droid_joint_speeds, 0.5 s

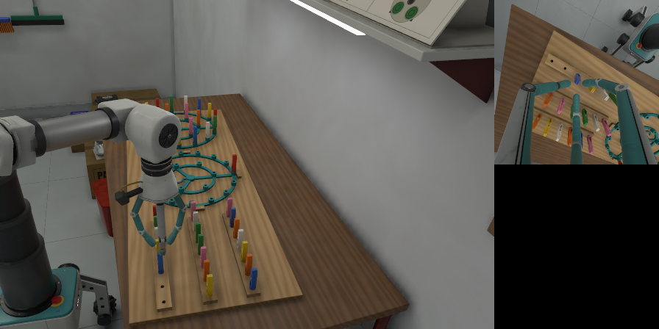R joints 65 78 -80 118 78 -80 -50, 453 -426 112, 0 0 -100, -1 100 0, 28, tips 0 -20 199, 18 10 199, -18 10 199. Torso joints 490. Base. Camera 436 -1111 769, 24 81 -54, 97 -24 7

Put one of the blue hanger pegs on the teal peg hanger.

[-0.02, 0.00, -0.01, -0.01, -0.02, 0.03, -0.01, 0.84, 0.000, 0.000, 0.000, 0.000, 0.000, 0.000, 0.000, 0.000, 0.000, 0.000, 0.000, 0.000, 0.000]
